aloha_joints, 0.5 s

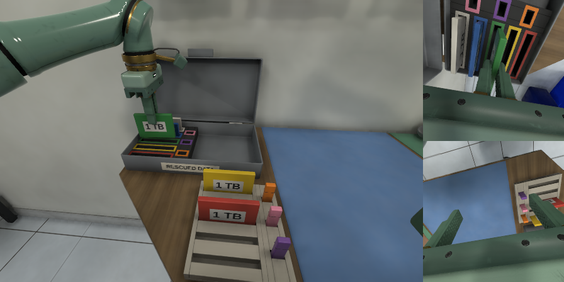R joints 156 41 -68 119 -95 144 -143, 378 -165 231, 0 0 -100, 0 100 0, 110. L joints 139 24 -97 60 -118 126 -97, 710 199 108, 0 -1 -100, -100 -2 0, 9. Torso joints 37. Base. Head 6 34. Camera 318 9 316, 82 8 -57, 10 -100 0
[2.434, 0.425, -1.694, 1.049, -2.059, 2.193, -1.694, 0.08, 2.728, 0.717, -1.184, 2.080, -1.664, 2.521, -2.491, 1.00, 0.037, 0.000, 0.000, 0.000, 0.099, 0.599]

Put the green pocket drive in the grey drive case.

[2.419, 0.426, -1.692, 1.045, -2.061, 2.176, -1.689, 0.00, 2.727, 0.717, -1.184, 2.080, -1.664, 2.521, -2.491, 1.00, 0.037, 0.000, 0.000, 0.000, 0.102, 0.599]
